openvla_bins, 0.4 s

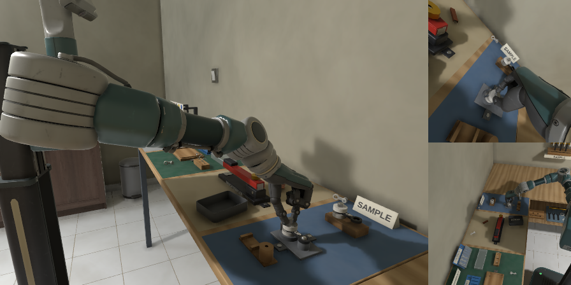R 171 168 588, 12 99 12, 91 -15 38, 2, tips 15 34 124, 16 57 125, 6 45 63, -10 43 56, -22 42 51. Camera 358, -1 -97 -24

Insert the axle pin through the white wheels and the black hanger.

128 128 128 128 128 128 9 127 117 132 126 139 132 128 128 128 128 128 128 128 128 128
